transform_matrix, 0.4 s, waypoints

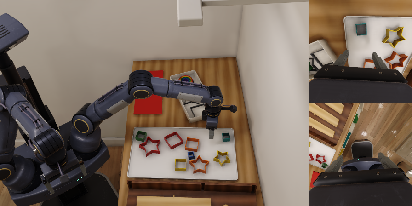R 377 7 311, 0 0 -100, 0 -100 0, 110. L 349 666 71, 0 0 -100, 76 -65 0, 74. Base. Camera 1091 2 1358, -60 31 -74, 53 84 -8
right matrix: 1.000 -0.001 -0.001 0.377 -0.001 -1.000 -0.002 0.007 -0.001 0.002 -1.000 0.311; gripper: 0.110
left matrix: 0.652 0.758 0.002 0.349 0.758 -0.652 0.003 0.666 0.003 0.000 -1.000 0.071; gripper: 0.074
base: 0.000 0.000 0.000

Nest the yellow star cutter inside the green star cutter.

right matrix: 1.000 -0.001 0.000 0.377 -0.001 -1.000 -0.001 0.007 0.000 0.001 -1.000 0.310
left matrix: 0.691 0.723 0.004 0.470 0.723 -0.691 0.004 0.629 0.006 0.000 -1.000 0.060
